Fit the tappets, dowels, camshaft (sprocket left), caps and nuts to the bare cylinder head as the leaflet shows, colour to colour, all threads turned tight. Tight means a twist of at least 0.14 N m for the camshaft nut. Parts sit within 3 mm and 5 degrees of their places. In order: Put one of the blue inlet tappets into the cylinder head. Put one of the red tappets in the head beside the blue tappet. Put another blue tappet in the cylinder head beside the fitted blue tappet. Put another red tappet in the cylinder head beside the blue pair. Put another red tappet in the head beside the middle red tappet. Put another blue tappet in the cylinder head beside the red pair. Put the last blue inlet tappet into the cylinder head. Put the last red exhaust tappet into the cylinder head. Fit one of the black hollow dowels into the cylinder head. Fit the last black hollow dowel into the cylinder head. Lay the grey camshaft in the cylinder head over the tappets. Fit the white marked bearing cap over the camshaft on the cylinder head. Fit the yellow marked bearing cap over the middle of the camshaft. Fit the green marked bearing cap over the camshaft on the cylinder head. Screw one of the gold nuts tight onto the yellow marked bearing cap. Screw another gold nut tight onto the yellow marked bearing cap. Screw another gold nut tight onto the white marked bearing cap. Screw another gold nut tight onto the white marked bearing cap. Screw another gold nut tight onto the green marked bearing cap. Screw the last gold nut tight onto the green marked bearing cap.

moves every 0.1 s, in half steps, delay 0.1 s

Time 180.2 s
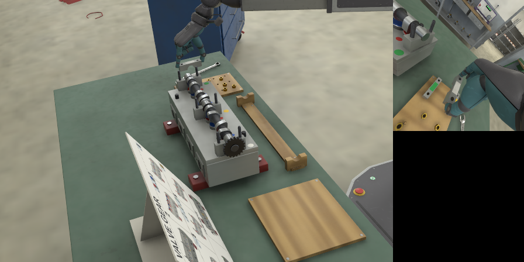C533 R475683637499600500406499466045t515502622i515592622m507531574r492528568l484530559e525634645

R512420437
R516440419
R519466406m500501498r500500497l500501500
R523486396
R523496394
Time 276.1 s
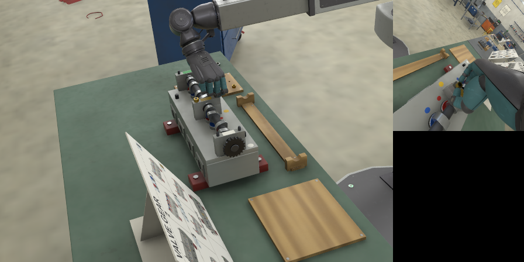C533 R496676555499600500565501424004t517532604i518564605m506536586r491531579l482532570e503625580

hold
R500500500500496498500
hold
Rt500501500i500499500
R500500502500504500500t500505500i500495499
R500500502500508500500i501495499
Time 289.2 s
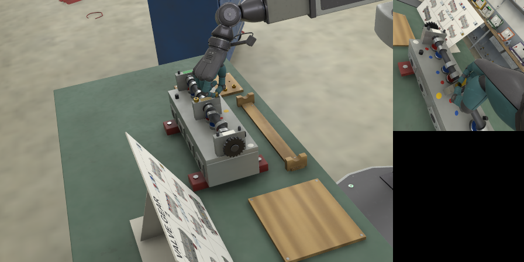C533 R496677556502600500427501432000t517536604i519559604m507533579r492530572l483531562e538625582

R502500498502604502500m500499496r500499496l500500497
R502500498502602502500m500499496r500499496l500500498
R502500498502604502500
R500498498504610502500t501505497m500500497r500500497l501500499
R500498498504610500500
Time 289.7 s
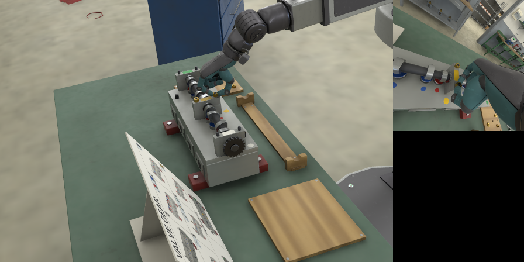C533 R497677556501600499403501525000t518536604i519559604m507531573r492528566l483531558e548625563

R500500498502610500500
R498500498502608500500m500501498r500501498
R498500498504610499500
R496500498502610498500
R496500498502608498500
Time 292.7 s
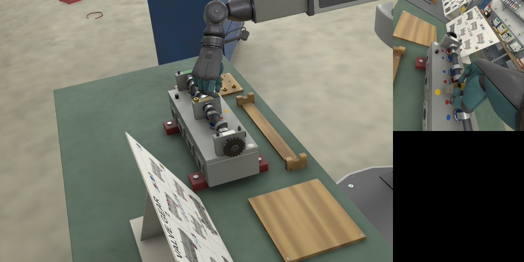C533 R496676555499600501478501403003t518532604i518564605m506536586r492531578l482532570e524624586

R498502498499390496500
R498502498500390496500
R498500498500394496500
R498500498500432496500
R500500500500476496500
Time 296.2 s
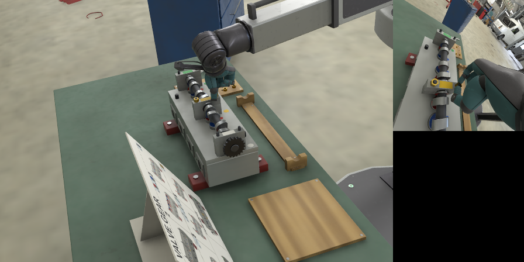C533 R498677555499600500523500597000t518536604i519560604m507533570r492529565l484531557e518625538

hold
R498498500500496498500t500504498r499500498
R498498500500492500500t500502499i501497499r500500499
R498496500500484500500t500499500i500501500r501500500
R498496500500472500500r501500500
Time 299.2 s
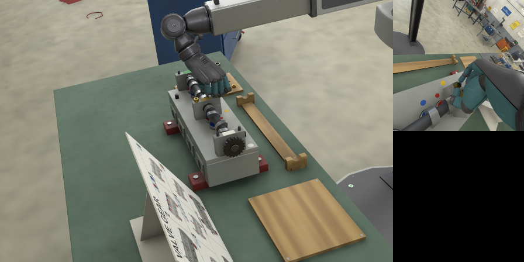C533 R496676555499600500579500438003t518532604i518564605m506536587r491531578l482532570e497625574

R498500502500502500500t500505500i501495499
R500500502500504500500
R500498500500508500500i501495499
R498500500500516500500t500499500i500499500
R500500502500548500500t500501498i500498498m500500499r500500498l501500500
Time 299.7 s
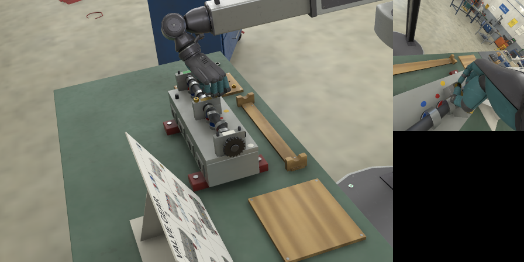C533 R496676555500600500576500435000t518535604i519560604m506536587r491531578l482532570e497625575

R500500504500584500500t500503497i500495497m500498496r501499496l501499496
R500500504500602500500t501505497i501494497l502499496
R500500504500606502500m500498496r500499496l502499496
R500500504500608502500t500506498i501493497m500498496r500499496l502500496
R502500502498606502500t500506498m500498496r500499496l501499496
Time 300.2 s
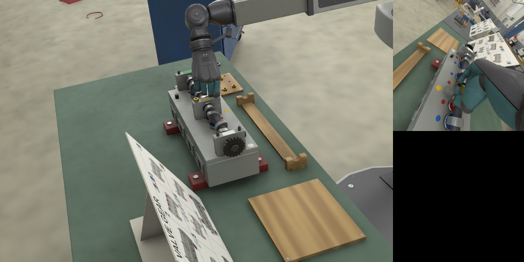C533 R496677555500600501502501400000t518535603i519559604m507534583r492530574l483531566e514625585

R502500502500606504500m500499496r500499496l501499496
R502500502500606502500t501506497m500499496r500499496l501499496
R504500502500606502500m500499496r500499496
R504500502501604504500m500499496r500499496l500500498
R502500500501604504500m500499496r500499496
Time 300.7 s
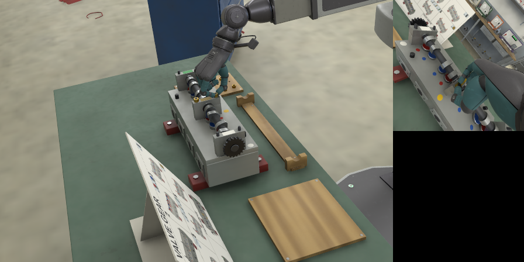C533 R497677556501600500416501446000t517536604i519559604m507532576r492528569l484530559e540625581

R502500500502606502500
R502500498502606502500m500500497r500500497l500501499
R502500498502606502500
R500500498502606502500
R500498498504606500500m500501498r500501498
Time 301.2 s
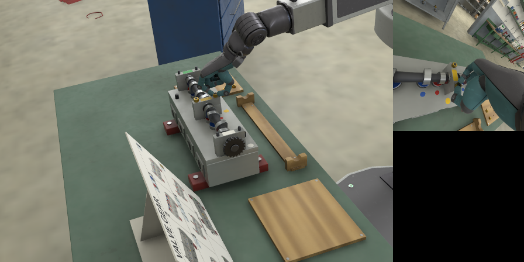C533 R497677556501600499409501543000t518536604i519559604m507532572r492528566l483531557e547625560

R500500498504606500500
R498500498502606500500
R498500498502608498500
R498500498502602498500
R498500498502566498500
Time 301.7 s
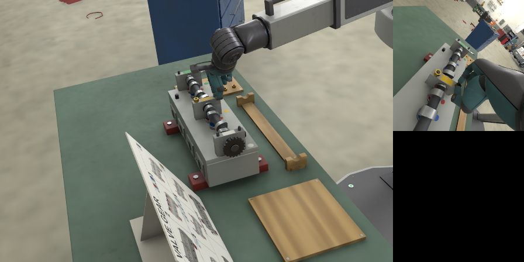C533 R498677555499600499488501599000t518536604i519559604m507533570r492529565l483531557e530625541

hold
R500500500500504498500
hold
Rt500504498i501494497r500500498
Rt500502499i500498499r500500499
R498498500500496498500t500499500i500501500r500500501
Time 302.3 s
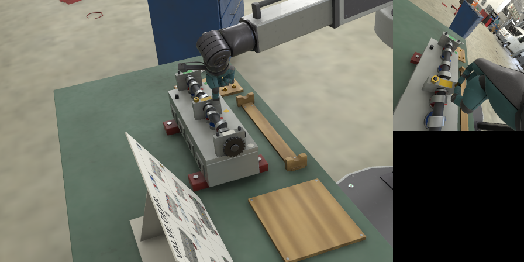C533 R498677555500600500508500600000t518536604i519559604m507533570r492529565l483531557e522625539

R498498500500492500500r500500501
R500498502500484500500t500499500
R500496502500450500500t500498500i500501500r500500499
R498496504500414500500t500497500i500502500
R500498504500396500500t500497500i499503500
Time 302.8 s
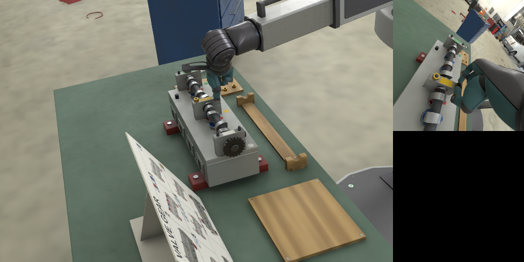C533 R497676555501600500488500599000t518535604i518562605m507533570r492529566l483531557e527625540

R499500506500392500500m500500502r500500501l500500501
R497500506500392502500i500501500m500501508r499501505l500500502
R498500504500392502500m500501510l500501509
R498498504498392502500m500501506l500500506
R497498506498394502500m500500506r500501503l500500506
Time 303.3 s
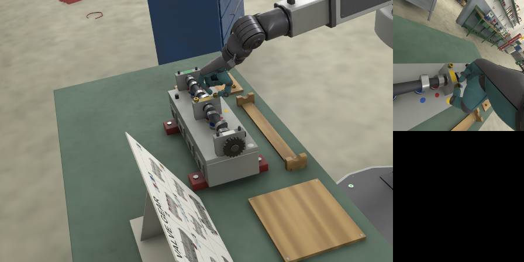C533 R497676556501600501409501542002t518532604i518564605m507533577r492529569l483531560e546624557

R495500505498396502500m500501505r500501503l500501506
R495500505498398500500r500501503
R496500503498418502500m500501503r500501503l500502505
R496504501496446501500m499501503r499501503l500501502
R496504501496474500500m499501502l500501502
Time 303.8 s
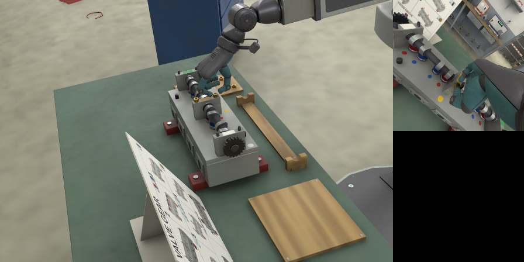C533 R497676556499600502412500453003t518532604i518564605m507534584r492531576l482532568e544624578

R498502502498492500500l500500502
Rm500502501
hold
Rt500501500i500499499m500501501
R498500502500502498500t500504500i501495499
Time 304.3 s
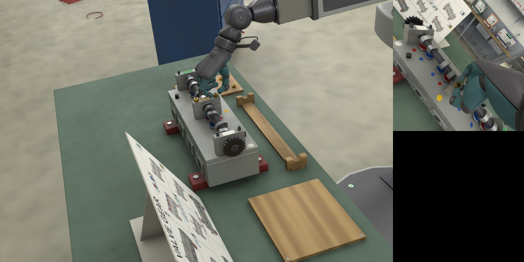C533 R496676556499600500418499442004t518532604i518564605m506536586r491532578l482532570e542625580

R498502502500504498500t500505500
R498502502500508500500
R498502502500512500500i499500500
R500500500500530500500t501504497i501493496m500500499r500499498l501500499
R502500500500550500500t502514491i503484489m500498496r501499496l501500497
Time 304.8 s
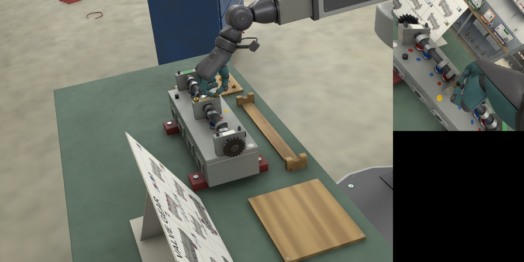C533 R496677556500600500413500450000t518536604i519561604m506536587r491532578l482532570e542625580

R502500502500560500500t503522484i505477481l502499496
R502500500500562500500t503523483m500498496r500499496l502499496
R500504500500554502500t503525481i505478483m501498496r500499496l502500496
R500506498500544502500m501498496r500499496l501500496
R498508498502538500500t503525480m500499496r500499496l501499496
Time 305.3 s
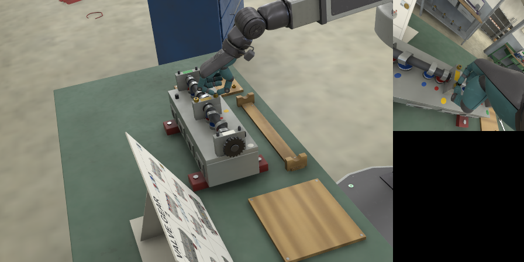C533 R497676556500600500400500500000t518537604i519558603m507533581r492530573l483531564e548625569

R498512498502538498500i505478482m500499496r500499496l501499496
R499514496500560498500m500499496r500499496l501500496
R499514496500588498500m500499496r500499496
R499514496500604500500t504524480i506477481m500499496r500499496
R499512496502606500500r500500496l500500498
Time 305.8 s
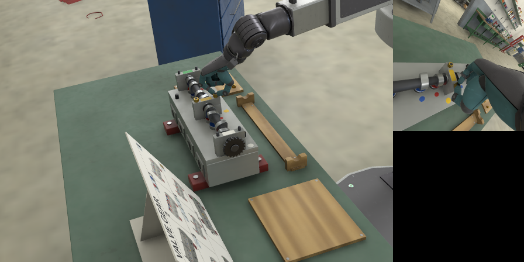C533 R498676556500600499418500557000t517537604i519558603m507532575r492529568l484531558e546625556

R496512498502572498500m500500497r500500496
hold
R498514502500506498500
Rm500501498r500500498
Rt506522483i505479483
R498508502t503510494i502490494m500500499r500500499
R498502502t500499500i500501500m500499501r500500501
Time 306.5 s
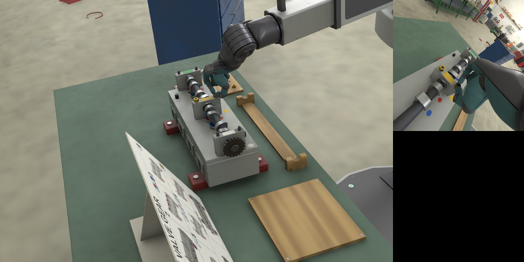C533 R498676555499600500448500586000t514537605i519559604m507532570r492528565l483531556e537625545

R498494502500502498500
R498486502
R498476502t500499500i499502501r500500499
R498468502500498500500t501497500i499503501m500501504r500500503l500500502
R500476514500494500500t502493499i499506501m500501505r500500505l499500505
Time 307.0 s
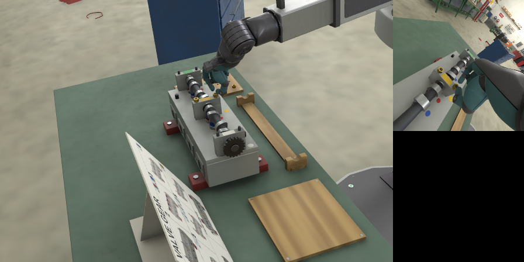C533 R497673556500600500449500586000t514536605i519560604m507531571r492528566l483531556e537622545

R503490529500492500500t502493501i499506501m499503511r499502509l499501510
R502498549500488500500t502495501r499502508l499502509
R504500569500482500500t501498500m500502505r499502506l500501507
R506500585500478500500m500501503l500501505
R506500597500476500500m500501503r500501502
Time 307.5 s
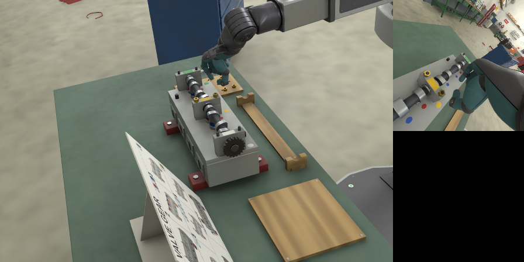C533 R498670566500600500440500580007t517528605i518567605m506534582r491530576l482532567e541619556

R505500603500474500500m500501503
R507500604500474500500m500501503l500501502
R507500604500474500500m500501502
R507502604502474500500m500501502
R506512601502474500500l500500501
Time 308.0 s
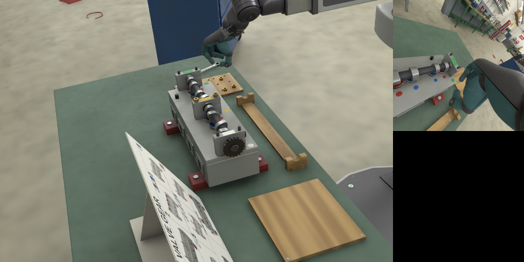C533 R500670594501600499422501563008t517528604i518567605m506535586r491531578l482532570e549619584

R506524599500474500500
R507540592500474500500
R506556583500474500500
R504572569502474500500
R503582559502474500500
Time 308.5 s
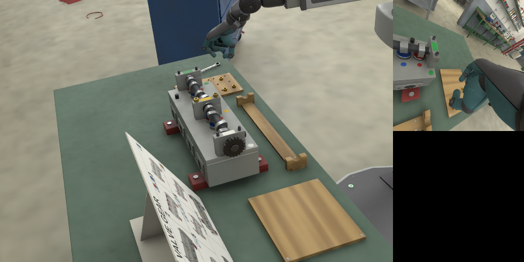C533 R502678620501600499409501541008t517528604i518567605m507536587r491531578l482532570e554626610

R504586551500474500500
R502586547500474500500
R503580541500478500500
R502566532500482500500
R502548520
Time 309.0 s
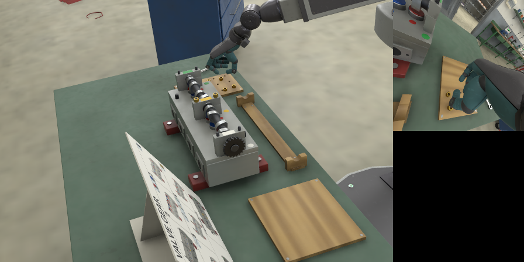C533 R503701634501600500402501518008t517528604i518567605m507536587r491531578l482532570e555644627

R501532510500498500500
R498516504
hold
hold
hold
hold
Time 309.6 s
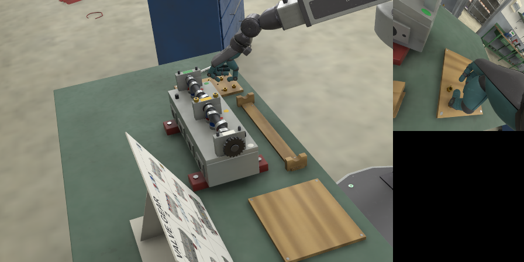C533 R503709637500600500401500514008t517528604i518567605m507536587r491531578l482532570e554651631

hold
R498500498
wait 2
R500516496
R503532494
R501532494
R500526496
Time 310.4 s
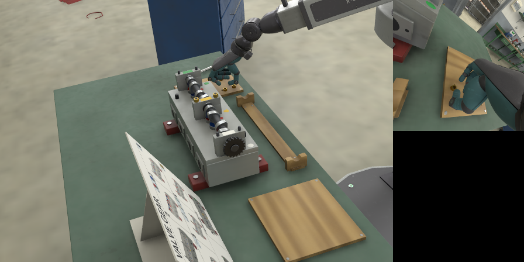C533 R504713636500600500401500514008t517528604i518567605m507536587r491531578l482532570e554654630

R500522498
R498520500
hold
hold
R500504500500500500500
Ri500501501
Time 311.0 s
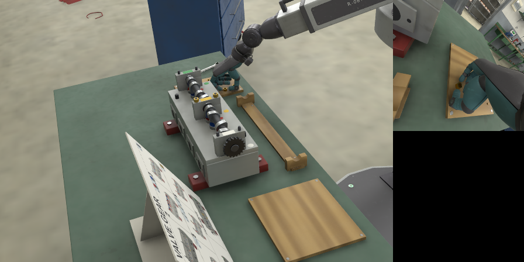C533 R504717636500600500401500514008t517528604i518566605m507536587r491531578l482532570e554658630

Rt500502500i500499501
Rt500505500i500496500
hold
Ri501496500
Rt501502500i500501501
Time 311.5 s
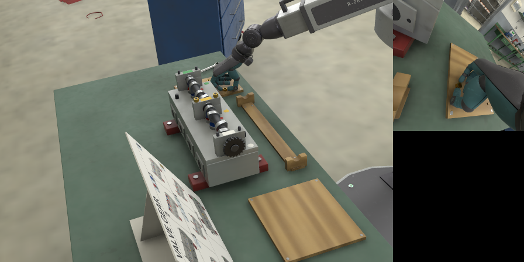C533 R504718636500600500401500514003t517532604i518564604m507536587r491531578l482532570e554658630

hold
Rt500502500
Rt500503500
hold
Rt500503500
hold
Rt500499499i500499500
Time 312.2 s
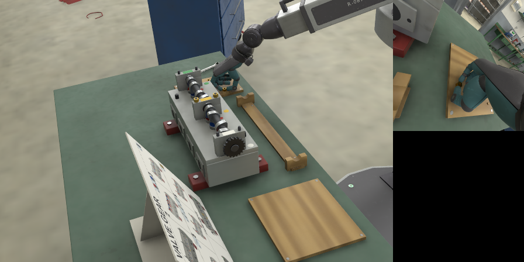C533 R504718636500600500401500514000t518536604i518565605m507536587r491531578l482532570e555658630

Rt500500498i500497499m500500498r500499498l501500499
Rt500501498i500496499m500498496r500499496l501499496
Rm500498496
Rm500498496r500499496l501499496
Ri501496499m500498496r500499496l501499496
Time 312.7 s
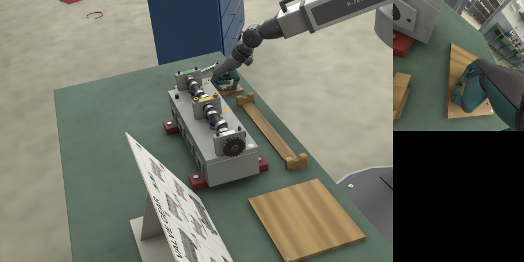C533 R504718636500600500401500514000t518536603i518564604m507535584r492531576l482531567e554658630

Rm500498496r500499496
Rm500499496r500499496l501500497
Rt500503498m500499496r500499496l501500497
Ri500495498m500499496r500499496l501500497
Rm500499496r500499496l501500497
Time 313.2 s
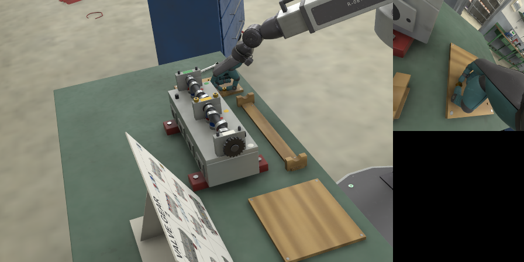C533 R504718636500600500401500514000t518536603i519564604m507532578r492529570l483531562e554658630

Rt501503499m500500496r500499496
Rr500500496l500500498
Rm500500497
Rm500500497r500500497
Rr500501497l501501499
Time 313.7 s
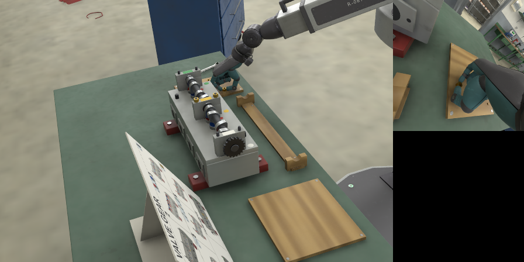C533 R504718636500600500401500514000t518536603i518564604m507532572r492528566l483530558e554658630

hold
Rm500501499
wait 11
Rt500503498
hold
hold
hold
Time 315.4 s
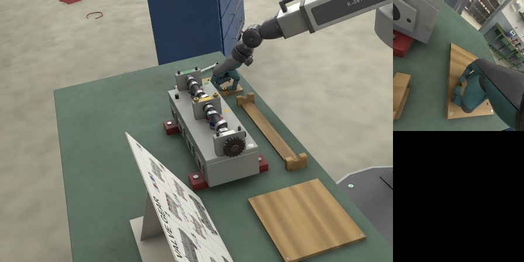C533 R504718636500600500401500514000t518536603i518564604m507533570r492529564l483531556e554658630

hold
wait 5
R500500498
R500494500t500503499
R500484500i501495498
R500474498500498500500t500503499
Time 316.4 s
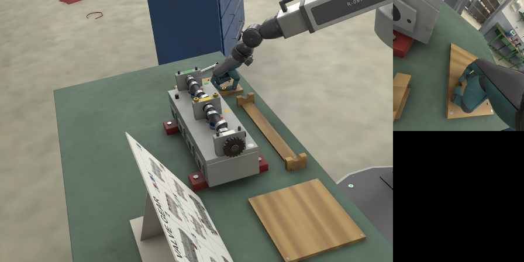C533 R504717636500600500401500514000t518536603i518564605m507533570r492529564l483531556e554658630

R499472496500494500500t500504499
R498466486500488500500
R497460471500480500500i500497499
R495452455500472500500t501504498
R495444443500466500500i501496499
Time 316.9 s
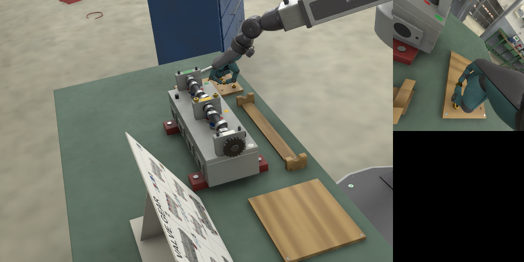C533 R504708633500600500400500504000t517537604i519561604m507533570r492529564l483531556e555650629

R493442439500462500500
R494444437498462500500
R494444437498464500500
R494442437498462500500
R494442437498462498500
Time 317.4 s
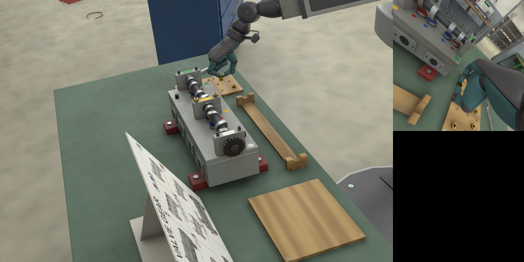C533 R503692616499600501404500470000t518537604i519561604m507533570r492529564l483531556e553637623

R494442437498462498500
R494444435498462500500
R494448435498464500500
R495452429498464500500
R493460425498464498500
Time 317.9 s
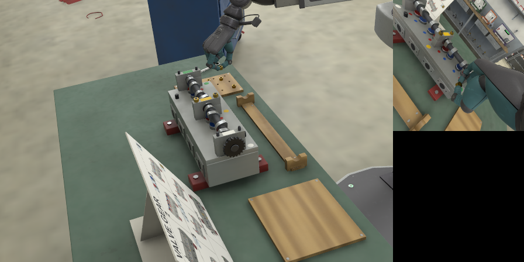C533 R502676598499600501421500439000t518537604i519561604m507533570r492529564l483531556e546625615

R492470420498462498500
R492478418498462500500
R492488416498464500500
R492494416498464498500
R492498414498462498500
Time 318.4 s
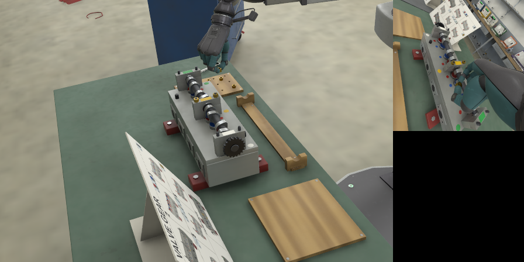C533 R501668576500600501447500415000t518537604i519561604m507533570r492529564l483531556e537618602

R492500414498464500500
R492500414498464500500
R494500415498462500500
R492502416498464500500
R492502416500464500500
